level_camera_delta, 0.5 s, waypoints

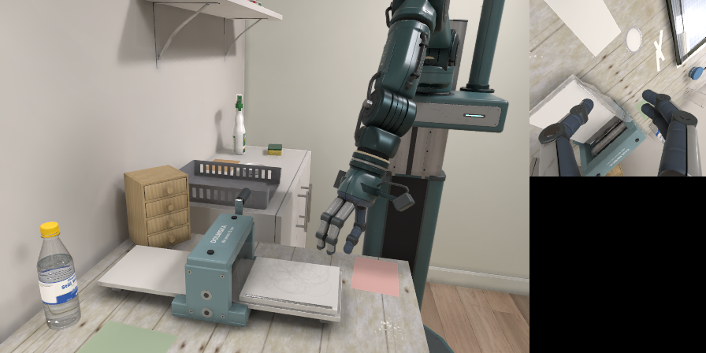R 128 306 577, -32 92 -25, -63 -40 -66, 58, tips 0 -37 122, 10 35 123, -10 35 123. Camera 518, 1 32 95, 100 -3 0

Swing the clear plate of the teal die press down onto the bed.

R505534513499500500488t500507500i500495500m500495500
